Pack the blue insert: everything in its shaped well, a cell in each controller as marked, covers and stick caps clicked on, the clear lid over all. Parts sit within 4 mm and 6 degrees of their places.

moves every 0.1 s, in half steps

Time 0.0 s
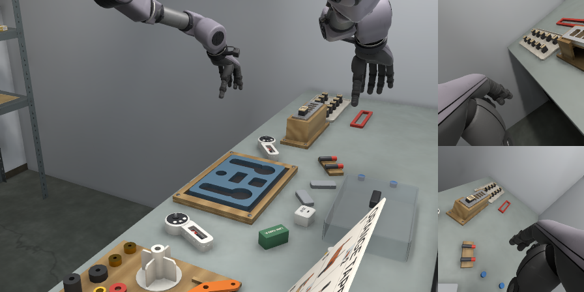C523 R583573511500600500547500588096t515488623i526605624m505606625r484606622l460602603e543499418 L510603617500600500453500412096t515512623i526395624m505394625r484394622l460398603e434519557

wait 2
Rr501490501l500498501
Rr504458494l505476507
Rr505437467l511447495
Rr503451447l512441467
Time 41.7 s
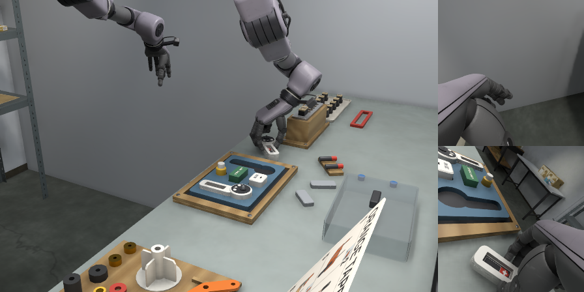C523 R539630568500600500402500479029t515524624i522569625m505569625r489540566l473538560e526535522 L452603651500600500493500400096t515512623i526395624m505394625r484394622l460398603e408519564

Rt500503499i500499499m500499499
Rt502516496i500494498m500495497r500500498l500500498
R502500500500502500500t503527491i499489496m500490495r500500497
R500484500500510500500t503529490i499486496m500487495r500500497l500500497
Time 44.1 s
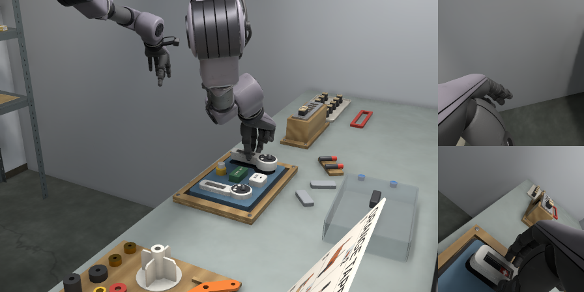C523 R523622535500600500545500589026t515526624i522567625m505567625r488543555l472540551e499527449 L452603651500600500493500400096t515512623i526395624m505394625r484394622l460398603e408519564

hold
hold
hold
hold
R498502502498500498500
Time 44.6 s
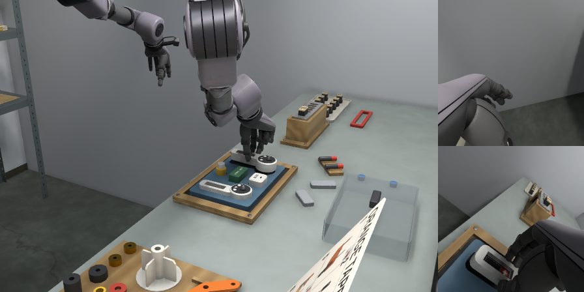C523 R524622535501600500546500589026t515526624i522567625m505567625r488543555l472540551e498527449 L452603651500600500493500400096t515512623i526395624m505394625r484394622l460398603e408519564

R494506502496500494500
R492510502
R496512500498502496500
R500512500
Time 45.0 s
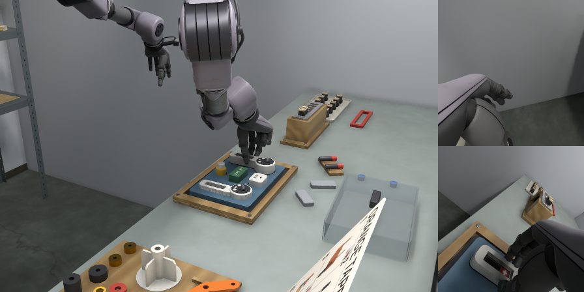C523 R523624535504600498547500588026t515526624i522567625m505567625r488543555l472540551e496528451 L452603651500600500493500400096t515512623i526395624m505394625r484394622l460398603e408519564

R500510500500500500500
R500512500
R502512500
R500508500t502516496i499492498m500492498
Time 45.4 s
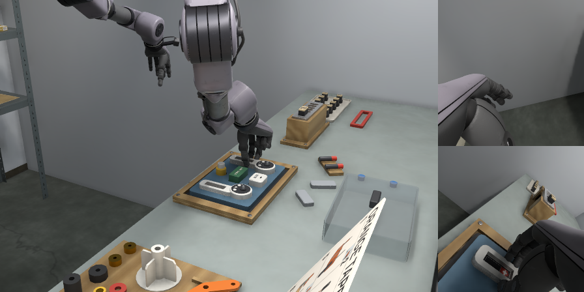C523 R523627535503600498547500588026t515526624i522567625m505567625r488543555l472540551e496529452 L452603651500600500493500400096t515512623i526395624m505394625r484394622l460398603e408519564

R500504500t499500500i500499500m500499500
Rt500499500i500501500m500501500
hold
Rt500501500i500501500m500501500
Rt500500499i500501500m500501500
Rt500496500i500505500m500505500r500500501
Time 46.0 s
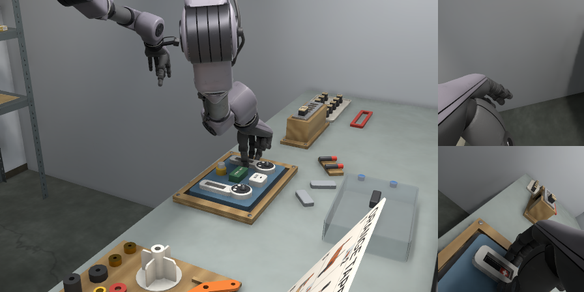C523 R523627535504600498547500588032t515523624i522569625m505570625r488543555l472540551e496529452 L452603651500600500493500400096t515512623i526395624m505394625r484394622l460398603e408519564

Rt501494500i501508500m500506500r500498505l500499504
Ri501508500m500504500r500499505
Rt500498500i501506500m500501500r500499505l500499505
Rr500499505l500499504
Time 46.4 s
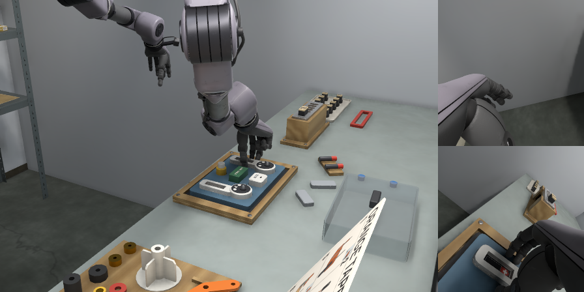C523 R523627535504600498547500588044t515518624i523578625m505575626r488541561l473539556e496529452 L452603651500600500493500400096t515512623i526395624m505394625r484394622l460398603e408519564

Rt500501500r500499505l500499504
Ri500499500
hold
Ri500497500
R502488500500494500500
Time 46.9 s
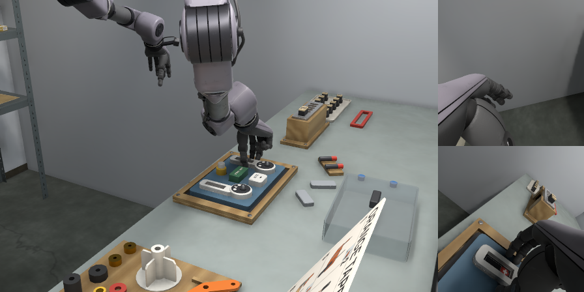C523 R523627535504600498547500588042t515519624i523577625m505575625r489541566l473538559e497529452 L452603651500600500493500400096t515512623i526395624m505394625r484394622l460398603e408519564

R506466502502482502500
R524452514502468502500i500498500
R545454535500456502500
R559464551502450504500t500496500i500503500m500504500
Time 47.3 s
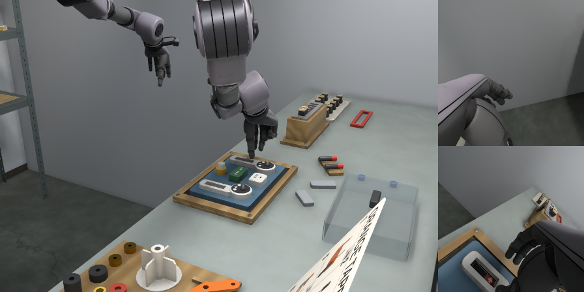C523 R527619538503600499528500596041t515519624i523575625m505575625r489541566l473538559e505526450 L452603650500600500493500400096t515512623i526395624m505394625r484394622l460398603e408519564

R559482551502452504500t500492500i501507500m500508500
R543496535500466504500t500490500i501509500m500509500
R520500516
hold
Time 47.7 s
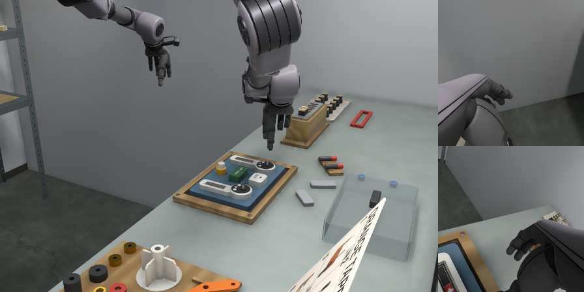C523 R536616546500600500504500600059t515510624i524584625m505584626r489541566l473538559e522524455 L452603651500600500493500400096t515512623i526395624m505394625r484394622l460398603e408519564

Rt500499500
hold
B499496500
R500502500 B496484500
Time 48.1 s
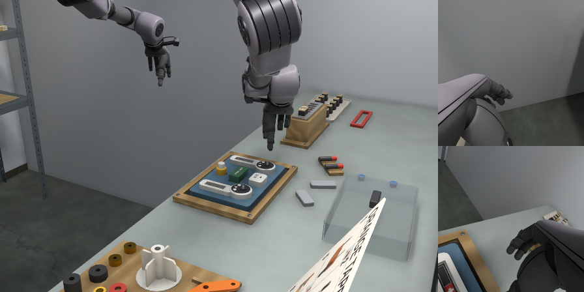C523 R536616546500600500504500600061t515509624i524584625m505584625r489541566l473538559e522524455 L452603651500600500493500400096t515512623i526395624m505394625r484394622l460398603e408519564

R504500500 B494468500
B492455500
B491450500
B491455500
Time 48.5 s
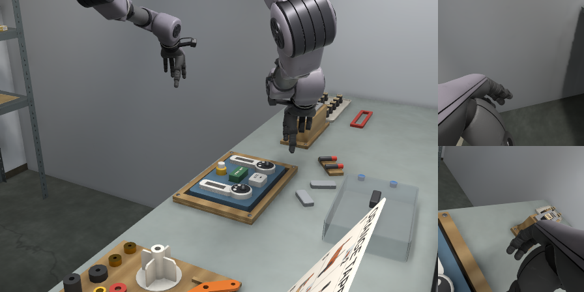C523 R553617542500600500504500600061t515509624i524584625m505584625r489541566l473538559e538524451 L469603646500600500493500400096t515512623i526395624m505394625r484394622l460398603e424519560

B493467500
B497484500
hold
hold
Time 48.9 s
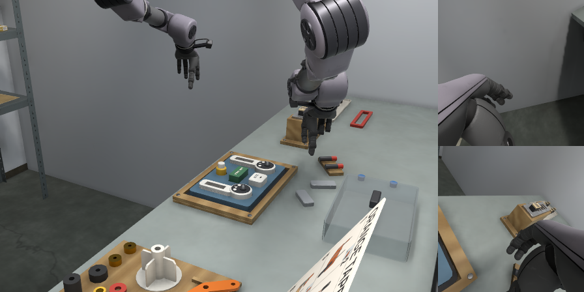C523 R562616539500600500504500600061t515509624i524584625m505584625r489541566l473538559e547524449 L478603644500600500493500400096t515512623i526395624m505394625r484394622l460398603e433519558

hold
hold
hold
hold
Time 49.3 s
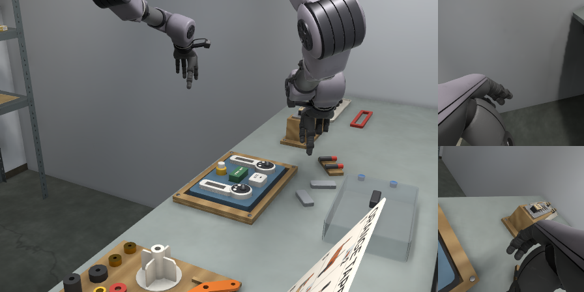C523 R561617540500600500504500600061t515509624i524584625m505584625r489541566l473538559e547524449 L477603644500600500493500400096t515512623i526395624m505394625r484394622l460398603e433519558

R506496504500484500500
R512492510500464500500
R524492518500446500500
R528494522500434500500
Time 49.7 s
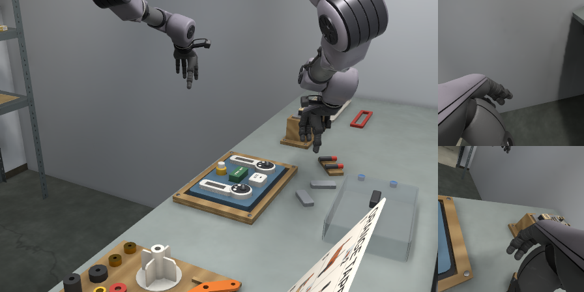C523 R564616541500600500482500598061t515509624i524584625m505584625r489541566l473538559e556522453 L477603644500600500493500400096t515512623i526395624m505394625r484394622l460398603e433519558

R530496524500428500500
R530496524500426500500
R530498524498426502500
R530498526498426502500
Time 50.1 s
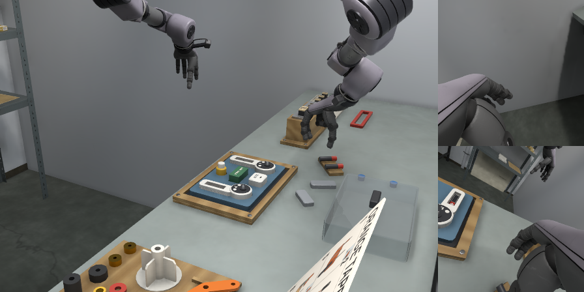C523 R570615546501600500436501577061t515509624i524584625m505584625r489541566l473538559e571518467 L477603644500600500493500400096t515512623i526395624m505394625r484394622l460398603e433519558

R532500526500426502500
R532502526500426500500
R530508524498426500500
R526510522498430500500
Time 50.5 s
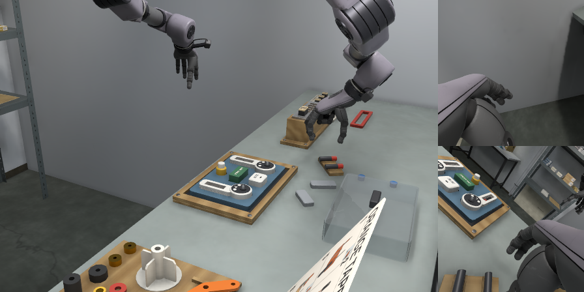C523 R577616552500600501404500528061t515509624i524584625m505584625r489541566l473538559e571524485 L477603644500600500493500400096t515512623i526395624m505394625r484394622l460398603e433519558

R518514516498440500500
R512514508498454500500
R504510502498476500500
R502504500498490500500
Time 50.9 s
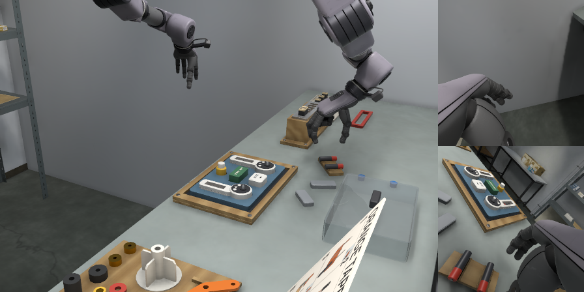C523 R579618554499600501400499501061t515509624i524584625m505584625r489541566l473538559e566529500 L477603644500600500493500400096t515512623i526395624m505394625r484394622l460398603e433519558

hold
hold
R500516492
R502532486500500498500
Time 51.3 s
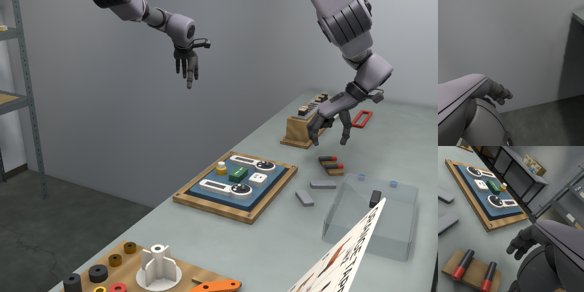C523 R579620553499600500400499500061t515509624i524584625m505584625r489541566l473538559e565529501 L477603644500600500493500400096t515512623i526395624m505394625r484394622l460398603e433519558

R500544486
R502544494t500502500i500498500m500498500
R500538498t500506500i499495500m500495500
R500526500t500509500i499491500m500491500
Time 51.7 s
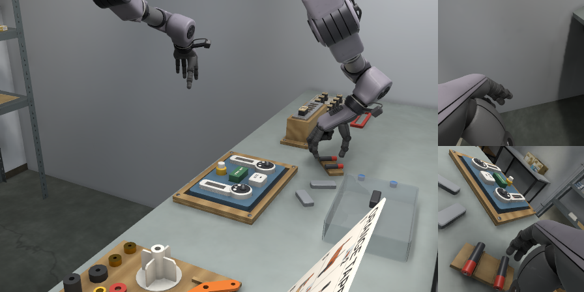C523 R579629551500600500400500500054t515512624i524581625m505581626r489541566l473538559e562531508 L477603644500600500493500400096t515512623i526395624m505394625r484394622l460398603e433519558

R500514498t500510500i499494500m500495500
Rt500504500i500495500m500495500
Rt500501500i500499500m500499500
Rt501506499i500496499m500497499r500500499l500500499
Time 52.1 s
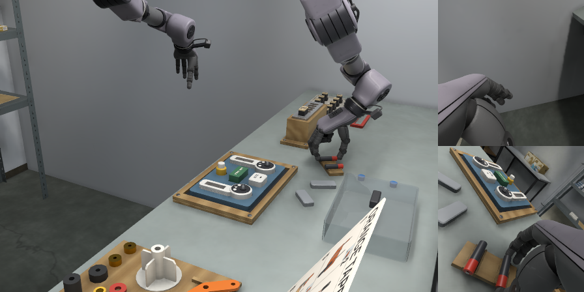C523 R579630551500600500400500500046t515516624i523578625m505575625r489541566l473538559e561531510 L477603644500600500493500400096t515512623i526395624m505394625r484394622l460398603e433519558

R498498500500502500500t501512498i499493499m500495498r500500497l500500497
R490476498500508500500t501513498i499492499m500495498
R474452494500516500500t501513498i499489499m500495499r500500497l500500498
R438444483500524500500m500496500r500500497l500500498
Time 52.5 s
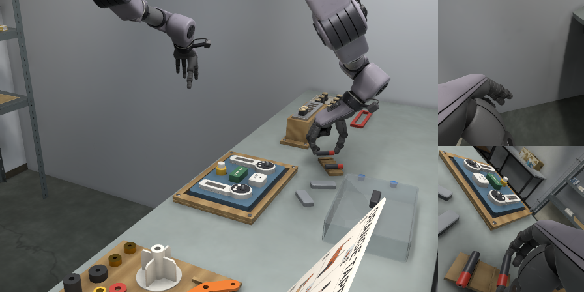C523 R577625551501600500400501506040t514519624i523578625m505570623r489541562l473538557e563531500 L477603644500600500493500400096t515512623i526395624m505394625r484394622l460398603e433519558

R402452479500530500500l500500498
R378468474500532502500t502513498i499488498m500498500r500500497l500500498
R372480472502534502500t503514498i499487498l500501498
R372492472502534502500m500499500r500501497l500501498
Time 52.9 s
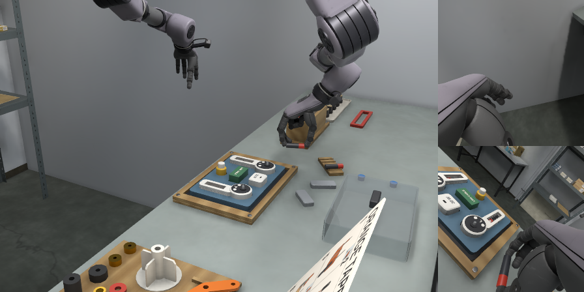C523 R551617545501600500405501531039t514519624i523578625m505567624r488541558l473539554e561529475 L477603644500600500493500400096t515512623i526395624m505394625r484394622l460398603e433519558

R372500472502534502500
R374506474502532502500r500501498l500501498
R380510474500530502500
R404516479500526502500
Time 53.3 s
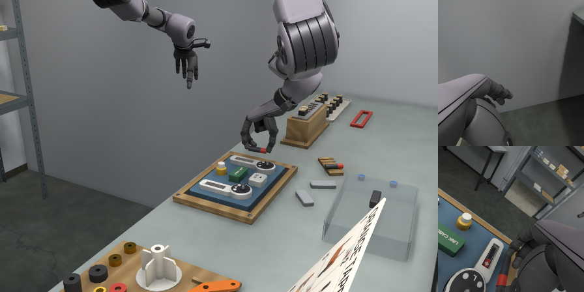C523 R529619540500600500413500549038t515519624i523578625m505566624r488542556l472540552e540534460 L477603644500600500493500400096t515512623i526395624m505394625r484394622l460398603e433519558

R434522485500520500500
R466516491
hold
R502500502502500500500
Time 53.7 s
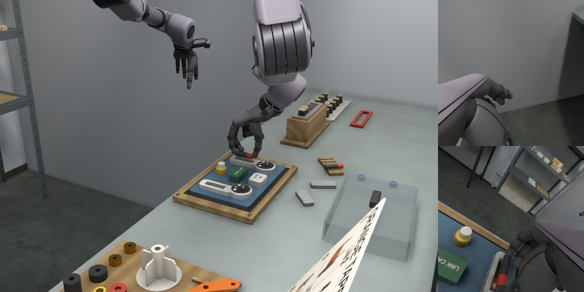C523 R520621538500600500418500557038t515519624i523578625m505566624r488542556l472540551e528535457 L477603644500600500493500400096t515512623i526395624m505394625r484394622l460398603e433519558

hold
hold
hold
R500504498498500500500
R498506496
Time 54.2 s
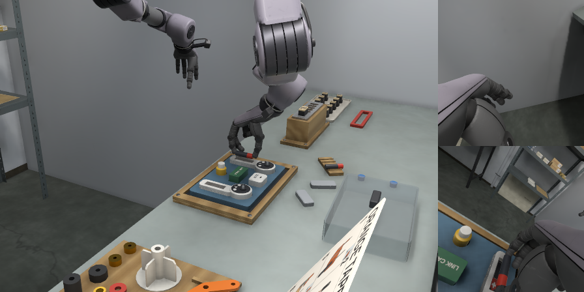C523 R520622538500600500418500557038t515519624i523578625m505566624r488542556l472540551e528535457 L477603644500600500493500400096t515512623i526395624m505394625r484394622l460398603e433519558

R498508498
R500508500
R500508500
R500508500t502510499i499490499r500501500
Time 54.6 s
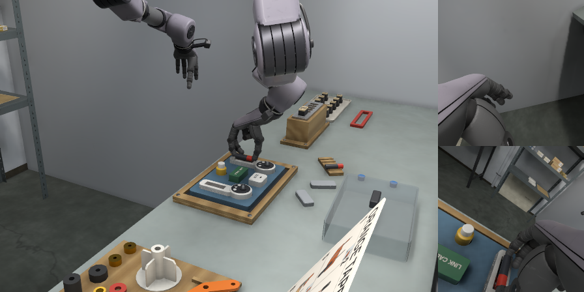C523 R520623538500600500418500557038t515519624i523578625m505566624r488542556l472540551e528536458 L477603644500600500493500400096t515512623i526395624m505394625r484394622l460398603e433519558

Rt501503500i500497500
Rt500499500i500501500r500499500
Rm500501500r500499500
Ri500501500m500502500
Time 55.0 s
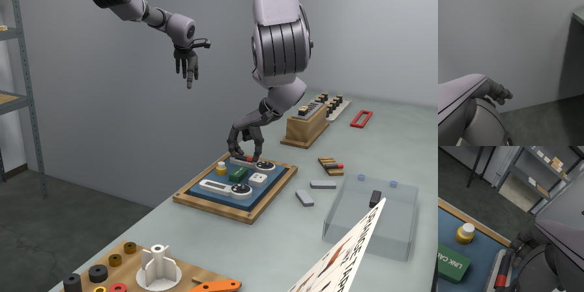C523 R520624538500600500418500557041t515517625i523579626m505566624r488542556l472540551e528536458 L477603644500600500493500400096t515512623i526395624m505394625r484394622l460398603e433519558

Rt500499500i500501500m500502500
Rt500497500i500504500m500504500
Rt500494500i501508500m500509501r500499503l500499502
Rt500494500i501510500m500513501r500499505l500499504
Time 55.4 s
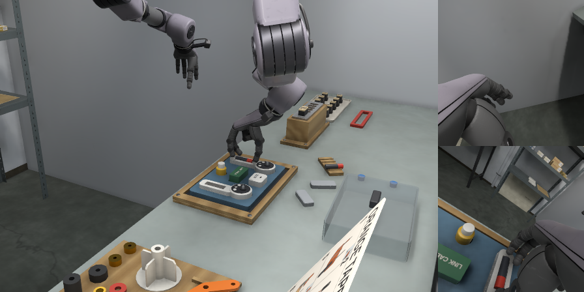C523 R520624538500600500418500557051t515514624i524585626m505574624r488541558l473539552e528536458 L477603644500600500493500400096t515512623i526395624m505394625r484394622l460398603e433519558

Ri501508499r500499505l501498505
Rt500497500i500501500m500506501r500499506l500499505
Rt500497500i500497500l500499504
Rt500497500i500495500r500500503
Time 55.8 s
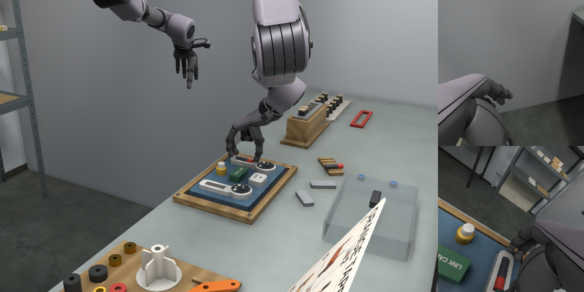C523 R520624538500600500418500557057t515512624i524587625m505582625r489540565l473537559e528536458 L477603644500600500493500400096t515512623i526395624m505394625r484394622l460398603e433519558

Rt500496500i500496500m500501500r500500502
Ri500497500
Ri500498500m500501500
Rt500496500
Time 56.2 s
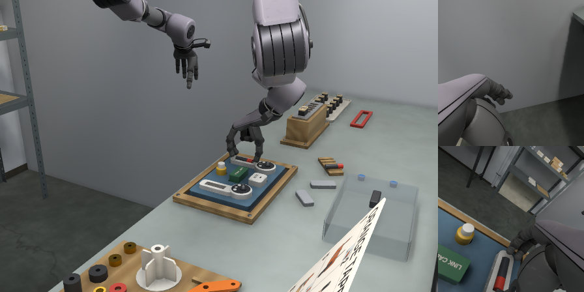C523 R520624538500600500418500557056t515512624i524583625m505583625r489540566l473537559e528536458 L477603644500600500493500400096t515512623i526395624m505394625r484394622l460398603e433519558

hold
Rt500495500
R510488500500496500500
R526466500500488500500
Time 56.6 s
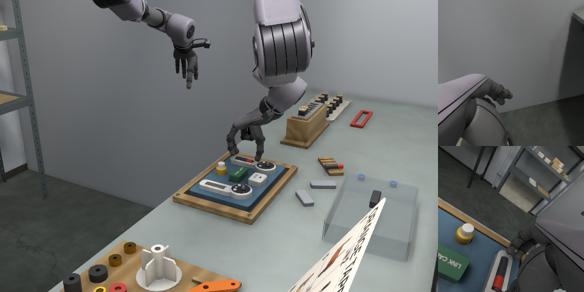C523 R520623538500600500417500556058t515511624i524583625m505583625r489540566l473537559e528536458 L477603644500600500493500400096t515512623i526395624m505394625r484394622l460398603e433519558

R558454503500480500500
R590458507500472500500t499500500i500501500m500501500
R614472512500468500500t500501500i500502500m500502500
R626484512500466502500
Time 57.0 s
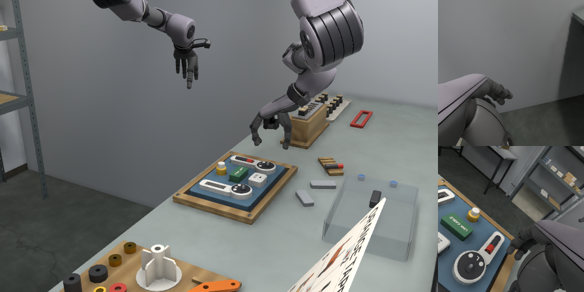C523 R540615539501600500407501537061t515508624i524584625m505584625r489540566l473537559e550530461 L477603644500600500493500400096t515512623i526395624m505394625r484394622l460398603e433519558

R626494510500468502500
R626498508500468500500
R624504510500466500500
R624508510498466500500
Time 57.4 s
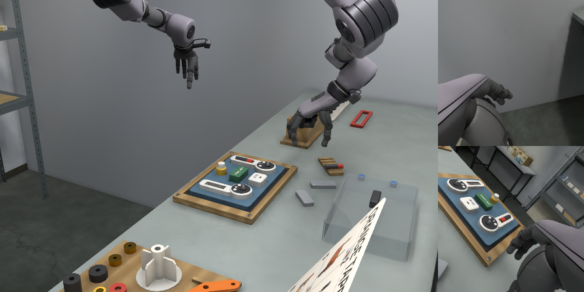C523 R566615541500600500401500514062t515508624i524585625m505585625r489540566l473537559e568524475 L477603644500600500493500400096t515512623i526395624m505394625r484394622l460398603e433519558

R606514510498472500500
R580522505500478498500
R544522503500484498500
R516512500
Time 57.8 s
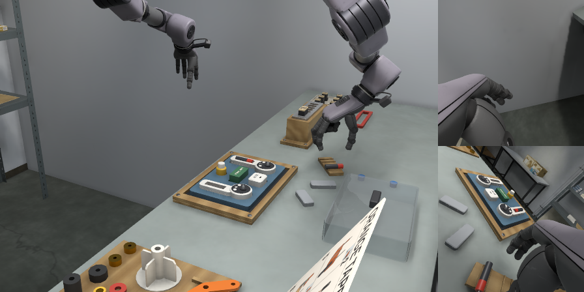C523 R580618543500600500400500500062t515508624i524585625m505585625r489540566l473537559e570525489 L477603644500600500493500400096t515512623i526395624m505394625r484394622l460398603e433519558

R502504500
hold
hold
hold
hold
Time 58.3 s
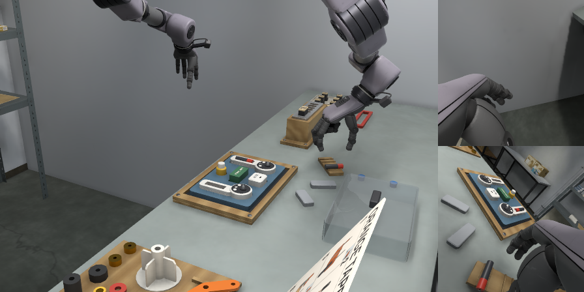C523 R580618543500600500400500500062t515508624i524585625m505585625r489540566l473537559e569526490 L477603644500600500493500400096t515512623i526395624m505394625r484394622l460398603e433519558

hold
R498500500
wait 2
R500502500
R502514490
R502526480
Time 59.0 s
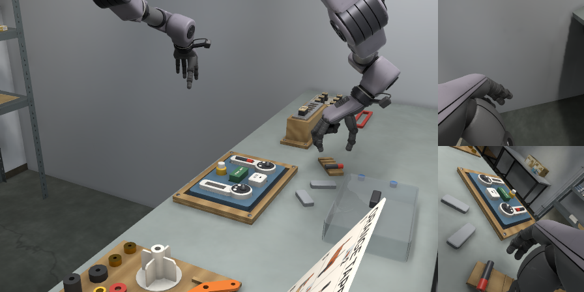C523 R580620542500600500400500500062t515508624i524585625m505585625r489540566l473537559e569526490 L477603644500600500493500400096t515512623i526395624m505394625r484394622l460398603e433519558

R502540480
R502544490t500502500i500498500m500498500
R500538498t500505500i499494500m500495500
R500528500500500500500t500508500i499491500m500492500
